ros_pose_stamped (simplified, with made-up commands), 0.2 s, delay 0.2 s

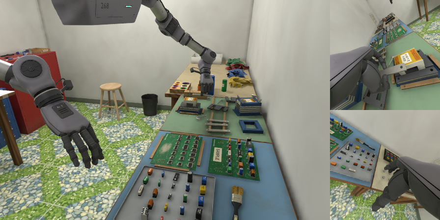R 219 -350 999, 0 0 -100, 100 0 0, 96, tips 15 -12 123, 26 105 124, 5 106 125, -16 106 122, -40 102 103. L 215 532 866, 3 -18 -98, -48 86 -17, 6, tips 14 -30 108, 22 -58 109, 5 -45 63, -12 -42 56, -28 -40 51. Base. Camera 650 -645 1316, -47 79 -40, 86 50 -2
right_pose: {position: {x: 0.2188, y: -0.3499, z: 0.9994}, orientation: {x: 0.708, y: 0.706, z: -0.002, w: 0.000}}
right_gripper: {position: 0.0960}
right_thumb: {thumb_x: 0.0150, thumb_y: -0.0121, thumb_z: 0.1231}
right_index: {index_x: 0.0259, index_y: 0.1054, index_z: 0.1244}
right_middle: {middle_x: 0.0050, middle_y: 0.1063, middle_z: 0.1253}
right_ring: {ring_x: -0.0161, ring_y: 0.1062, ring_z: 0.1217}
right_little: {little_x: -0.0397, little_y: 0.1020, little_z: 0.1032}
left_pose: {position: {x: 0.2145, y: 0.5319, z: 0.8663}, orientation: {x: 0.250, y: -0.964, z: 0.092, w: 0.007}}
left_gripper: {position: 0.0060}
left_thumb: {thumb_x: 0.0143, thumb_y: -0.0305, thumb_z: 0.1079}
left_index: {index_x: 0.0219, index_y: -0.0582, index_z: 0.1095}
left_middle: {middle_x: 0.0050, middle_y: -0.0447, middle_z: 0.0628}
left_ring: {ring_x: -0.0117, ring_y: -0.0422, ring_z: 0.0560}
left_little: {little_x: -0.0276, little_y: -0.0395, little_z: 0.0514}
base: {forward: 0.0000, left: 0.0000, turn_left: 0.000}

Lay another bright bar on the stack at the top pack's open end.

right_pose: {position: {x: 0.2189, y: -0.3506, z: 0.9997}, orientation: {x: 0.709, y: 0.706, z: -0.002, w: 0.001}}
right_thumb: {thumb_x: 0.0150, thumb_y: -0.0120, thumb_z: 0.1231}
left_pose: {position: {x: 0.1984, y: 0.5346, z: 0.8259}, orientation: {x: 0.251, y: -0.962, z: 0.105, w: 0.008}}
left_gripper: {position: 0.0000}
left_thumb: {thumb_x: 0.0163, thumb_y: -0.0383, thumb_z: 0.1052}
left_index: {index_x: 0.0210, index_y: -0.0509, index_z: 0.1059}
left_middle: {middle_x: 0.0050, middle_y: -0.0443, middle_z: 0.0631}
left_ring: {ring_x: -0.0116, ring_y: -0.0422, ring_z: 0.0559}
left_little: {little_x: -0.0274, little_y: -0.0396, little_z: 0.0513}
